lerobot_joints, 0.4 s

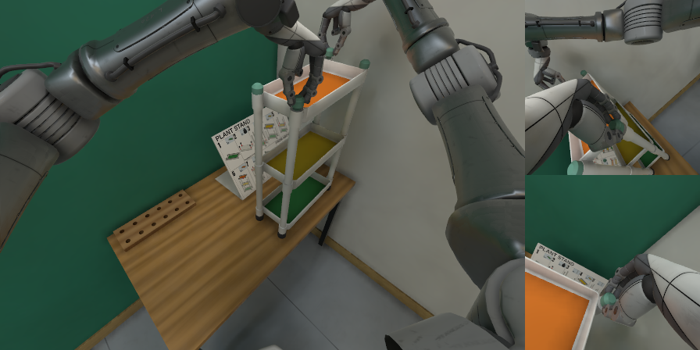R joints 79 52 -28 55 72 -87 -12, 811 -423 557, 0 0 -100, 91 42 0, 18, tips 16 33 134, 26 68 135, 7 68 135, -11 46 60. L joints 92 18 -48 100 78 -82 29, 537 -209 558, 0 0 -100, -35 94 0, 18, tips 16 -32 134, 26 -65 135, 7 -68 135, -11 -47 60. Torso joints 690. Base. Head -15 45. Camera 135 -24 771, 68 -18 -71, -26 -97 0
{"right_j1.pos": 78.8, "right_j2.pos": 52.0, "right_j3.pos": -27.7, "right_j4.pos": 54.6, "right_j5.pos": 71.8, "right_j6.pos": -87.5, "right_j7.pos": -11.9, "right_grip.pos": 18, "right_thumb_x.pos": 15.7, "right_thumb_y.pos": 33.0, "right_thumb_z.pos": 133.7, "right_index_x.pos": 26.0, "right_index_y.pos": 67.6, "right_index_z.pos": 135.0, "right_middle_x.pos": 6.8, "right_middle_y.pos": 67.6, "right_middle_z.pos": 134.6, "right_ring_x.pos": -10.8, "right_ring_y.pos": 46.4, "right_ring_z.pos": 60.0, "left_j1.pos": 92.0, "left_j2.pos": 17.9, "left_j3.pos": -47.8, "left_j4.pos": 99.6, "left_j5.pos": 77.7, "left_j6.pos": -81.8, "left_j7.pos": 28.8, "left_grip.pos": 17, "left_thumb_x.pos": 15.6, "left_thumb_y.pos": -32.4, "left_thumb_z.pos": 133.7, "left_index_x.pos": 25.7, "left_index_y.pos": -65.3, "left_index_z.pos": 135.4, "left_middle_x.pos": 6.9, "left_middle_y.pos": -67.6, "left_middle_z.pos": 134.8, "left_ring_x.pos": -10.7, "left_ring_y.pos": -46.9, "left_ring_z.pos": 60.3, "t1.pos": 689.9, "forward.pos": 0.0, "left.pos": 0.0, "turn_left.pos": 0.0, "pan.pos": -15.1, "tilt.pos": 45.1}

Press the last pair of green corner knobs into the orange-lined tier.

{"right_j1.pos": 76.8, "right_j2.pos": 52.0, "right_j3.pos": -27.3, "right_j4.pos": 56.1, "right_j5.pos": 71.7, "right_j6.pos": -86.5, "right_j7.pos": -11.5, "right_grip.pos": 3, "right_thumb_x.pos": 9.7, "right_thumb_y.pos": 63.5, "right_thumb_z.pos": 120.7, "right_index_x.pos": 23.0, "right_index_y.pos": 51.1, "right_index_z.pos": 129.1, "right_middle_x.pos": 6.7, "right_middle_y.pos": 54.6, "right_middle_z.pos": 128.6, "right_ring_x.pos": -10.8, "right_ring_y.pos": 46.1, "right_ring_z.pos": 59.8, "left_j1.pos": 90.4, "left_j2.pos": 17.7, "left_j3.pos": -48.8, "left_j4.pos": 100.2, "left_j5.pos": 76.4, "left_j6.pos": -80.9, "left_j7.pos": 28.7, "left_grip.pos": 2, "left_thumb_x.pos": 13.6, "left_thumb_y.pos": -63.4, "left_thumb_z.pos": 121.3, "left_index_x.pos": 22.7, "left_index_y.pos": -48.3, "left_index_z.pos": 129.4, "left_middle_x.pos": 6.2, "left_middle_y.pos": -51.5, "left_middle_z.pos": 126.8, "left_ring_x.pos": -10.6, "left_ring_y.pos": -47.0, "left_ring_z.pos": 60.3, "t1.pos": 689.8, "forward.pos": 0.0, "left.pos": -0.1, "turn_left.pos": 0.0, "pan.pos": -15.0, "tilt.pos": 45.1}
